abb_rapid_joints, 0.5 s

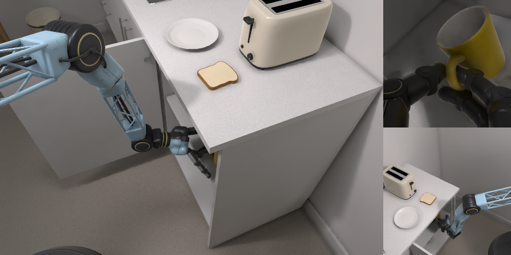R joints 6 99 -8 74 -124 61 -54, 771 -358 603, 48 -82 -32, -79 -24 -57, 0, tips 0 -11 175, 30 126 155, 0 11 175, -30 -1 167. Torso joints 614. Camera 74 -552 1583, 59 23 -77, 37 -93 0
MoveAbsJ [6.0,98.6,-8.5,74.2,-123.9,60.6,-54.2], vmax, fine, tool0;
g_MoveTo 0.0;
Set_thumb [0.0,-11.1,175.1];
Set_index [30.3,126.3,155.2];
Set_middle [0.0,11.3,174.5];
Set_ring [-30.3,-1.1,167.2];
Set_torso [614.0];

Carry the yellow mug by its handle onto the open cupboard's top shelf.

MoveAbsJ [5.9,99.7,-8.6,72.8,-123.5,60.5,-54.7], vmax, fine, tool0;
Set_thumb [0.0,-11.0,174.5];
Set_index [30.3,125.9,155.3];
Set_middle [0.0,2.2,168.9];
Set_ring [-30.3,4.2,169.9];
